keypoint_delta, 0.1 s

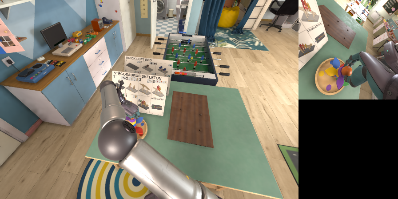R -109 633 453, -10 99 3, 97 10 -23, 24, tips 9 27 123, 26 64 125, 8 68 125, -10 42 56, -22 41 51. Base. Camera 811, 0 74 68, 100 0 0

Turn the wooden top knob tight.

R500499500495500493505501499t500497500i500503500m500503500r500500500l501500500 B500500500
